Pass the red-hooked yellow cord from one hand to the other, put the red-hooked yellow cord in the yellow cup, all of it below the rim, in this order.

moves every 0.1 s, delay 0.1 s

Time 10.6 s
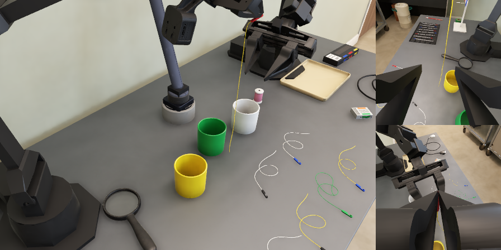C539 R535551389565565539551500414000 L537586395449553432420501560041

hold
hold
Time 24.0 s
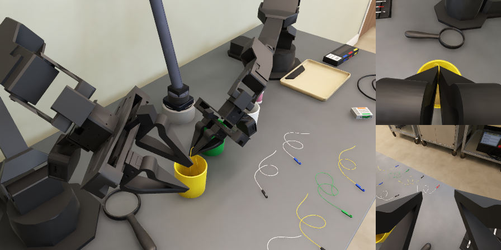C539 R504578323575565491488500401040 L506629384441570460445501584000

hold
hold
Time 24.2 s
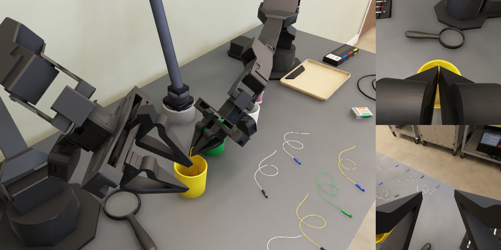C539 R504578323575565491488500401040 L506629384441570460445501584000

hold
L500490497
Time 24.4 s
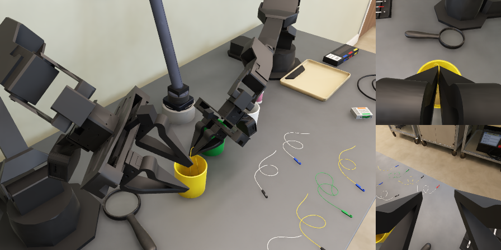C539 R504578323575565491488500401040 L506629384441570460445501584000

hold
hold
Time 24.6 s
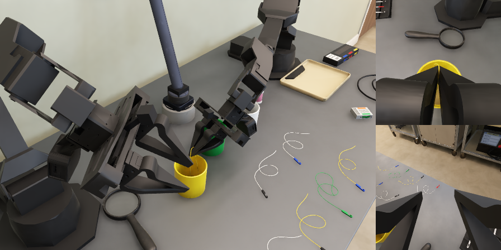C539 R504578323575565491488500401040 L506629384441570460445501584000

L499496496
L498502495499500500500
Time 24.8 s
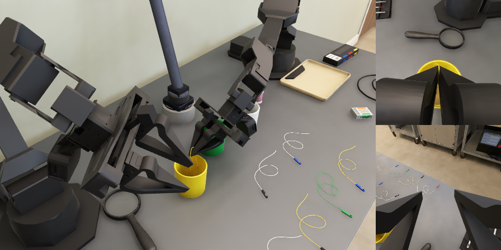C539 R504578323575565491488500401040 L506629384441570460445501584000

L496509495
L495510495499500499500
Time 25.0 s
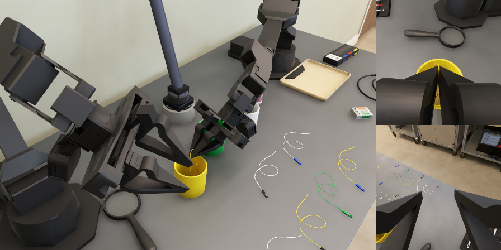C539 R504578323575565491488500401040 L506631384441571461445500584000

L494507496
L494504496499500500516
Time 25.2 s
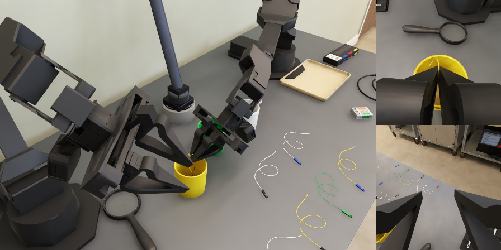C539 R504578323575565491488500401040 L506635384442572462445500584000

hold
hold
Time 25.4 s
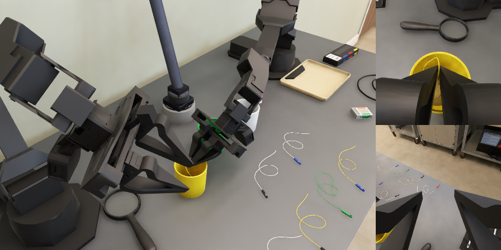C539 R504578323575565491488500401040 L505637384442572462445500584005

hold
hold
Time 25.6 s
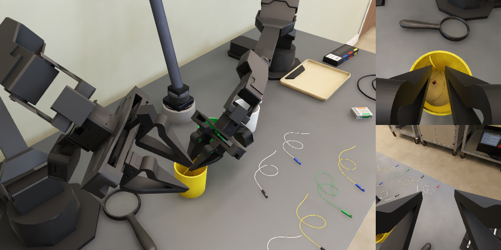C539 R504578323575565491488500401040 L505638384442572462445500584016

hold
hold
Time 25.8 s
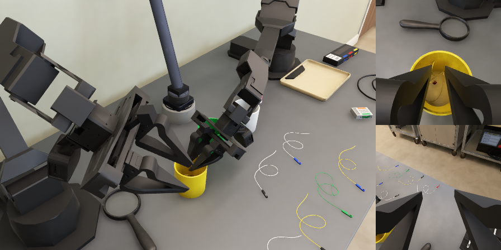C539 R504578323575565491488500401040 L505638384442572462445500584016

hold
hold
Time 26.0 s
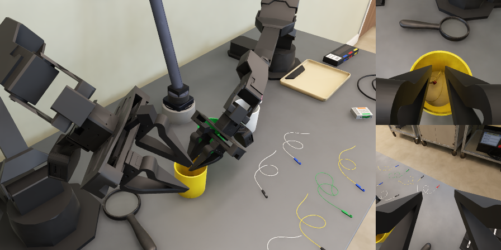C539 R504578323575565491488500401040 L505638384442572462445500584016

hold
hold
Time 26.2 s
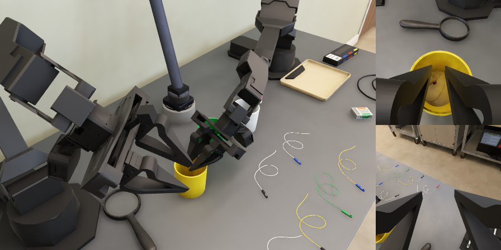C539 R504578323575565491488500401040 L505638384442572462445500584016

hold
L498484498
L500477499
R499493502 L502466501
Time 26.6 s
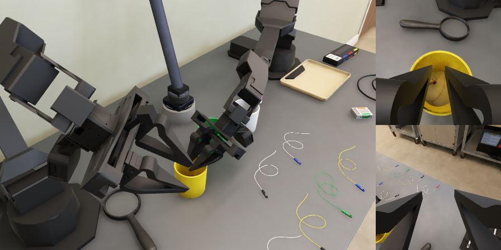C539 R504578323575565491488500401040 L505638384442573462445500584016

L505452502497500501503
L512434503495499502500
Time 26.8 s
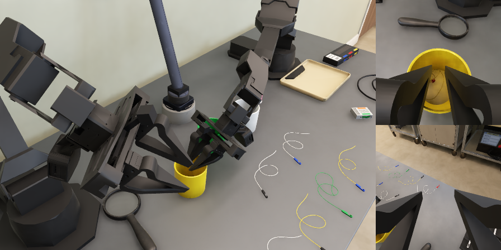C539 R504578323575565491488500401040 L505639385443574464445499584016

L519416504493498503504
L530408506492496504500
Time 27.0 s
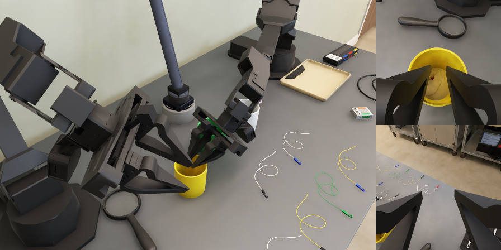C539 R504578323575565491488500401040 L507635385443574465445498584022

L539410509492494505507
L548415511492492506500
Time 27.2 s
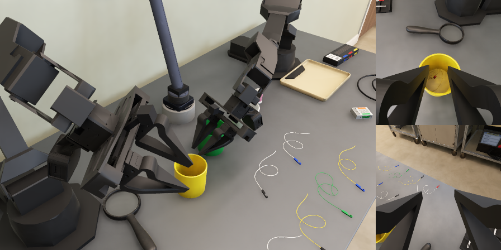C539 R504578323575565491488500401040 L511625386443573462444499583027

L552420511492491507504
L551428510491492507500
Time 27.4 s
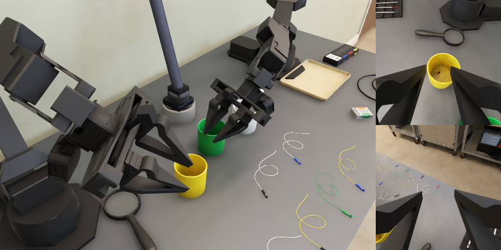C539 R504578323575565491488500401040 L518617388443572459441499580033

L546437509491492506500
L537447508492494505500
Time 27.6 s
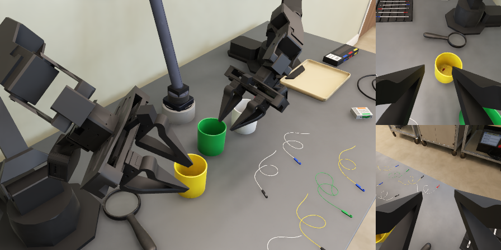C539 R504578323575565491488500401040 L526610389443569455437499578034

L527455507493495504500
L517462506
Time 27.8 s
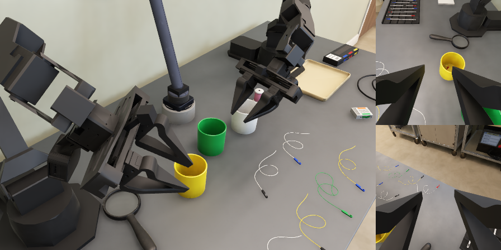C539 R504578323575565491488500401040 L532606390444567452435499576034

L509467505494498503503
hold
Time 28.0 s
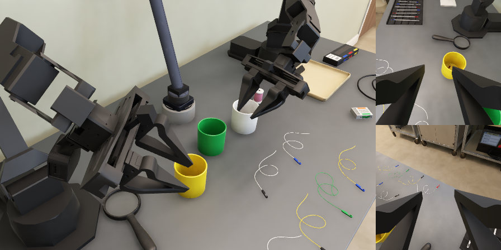C539 R504578323575565491488500401040 L534605390444567451434499575034

L502471503
hold
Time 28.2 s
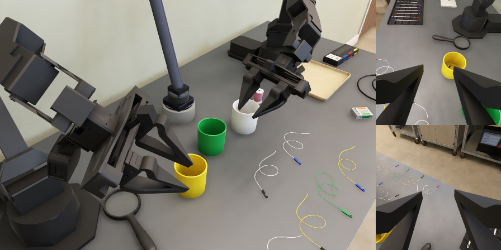C539 R504578323575565491488500401040 L534605391444567451433498575037

hold
hold
